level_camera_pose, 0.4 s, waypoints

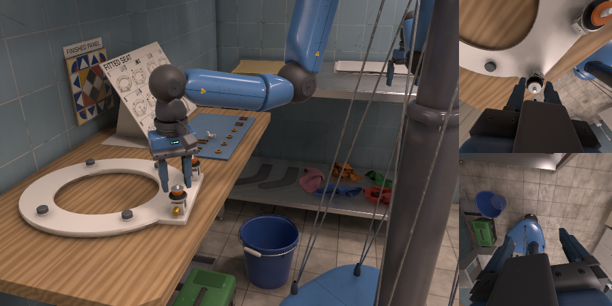R 657 397 1471, 0 100 0, 100 0 -1, 94. L -125 422 755, 0 100 0, 94 0 34, 40. Base. Camera 509, -1 42 91, 100 2 0
R664599618500600500600500499094 L469606439500600500594500534040 B500500500

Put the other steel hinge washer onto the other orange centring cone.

R664599618500600500600500500094 L469600446500600500594500533044
